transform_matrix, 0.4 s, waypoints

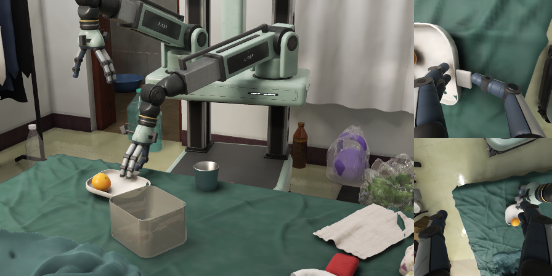R 454 -352 288, 0 0 -100, 26 97 0, 126, tips 0 -75 146, 12 74 147, -12 74 147. L 552 -179 15, 27 -16 -95, -95 10 -29, 40, tips 0 -11 133, 12 -68 147, -12 -68 147. Camera 1955 406 647, -92 -23 -33, -25 97 0
right matrix: -0.966 0.258 0.003 0.454 0.258 0.966 -0.001 -0.352 -0.003 0.000 -1.000 0.288; gripper: 0.126; thumb: 0.000 -0.075 0.146; index: 0.012 0.074 0.147; middle: -0.012 0.074 0.147
left matrix: -0.145 -0.952 0.271 0.552 -0.982 0.105 -0.157 -0.179 0.121 -0.289 -0.950 0.015; gripper: 0.040; thumb: 0.000 -0.011 0.133; index: 0.012 -0.068 0.147; middle: -0.012 -0.068 0.147

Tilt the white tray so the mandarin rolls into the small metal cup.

right matrix: -0.966 0.257 0.003 0.454 0.257 0.966 -0.001 -0.352 -0.003 -0.001 -1.000 0.287
left matrix: -0.144 -0.951 0.272 0.552 -0.981 0.102 -0.165 -0.179 0.130 -0.291 -0.948 0.015; gripper: 0.008; thumb: 0.000 -0.021 0.122; index: 0.012 -0.037 0.150; middle: -0.012 -0.038 0.150
